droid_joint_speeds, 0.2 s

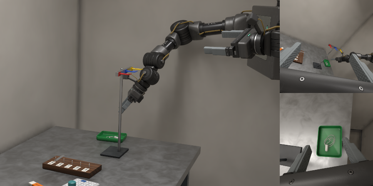R joints 81 31 -118 82 -31 -31 -46, 687 -266 153, 61 0 -79, -1 -100 0, 70. L joints -13 52 68 131 -65 24 -73, 394 436 552, 78 -62 -7, -56 -74 36, 110. Torso joints 944. Camera 664 1799 671, -3 -98 -21, -100 2 4

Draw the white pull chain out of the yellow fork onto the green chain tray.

done
